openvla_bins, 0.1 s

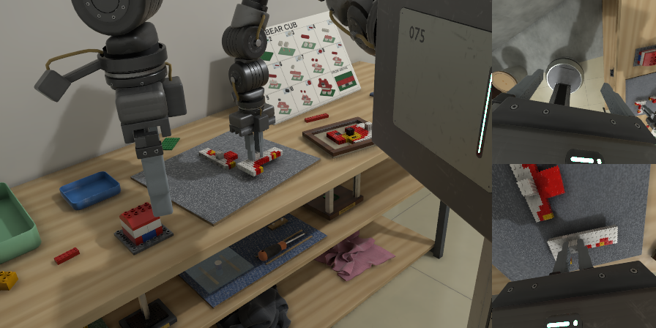R 24 -27 1195, 8 88 47, 77 -35 53, 15. L -104 16 547, 9 88 47, -24 -44 87, 110. Base. Camera 594, -8 -88 -47

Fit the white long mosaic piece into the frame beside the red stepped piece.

140 119 131 126 111 119 0 128 128 128 128 128 128 255 128 128 128
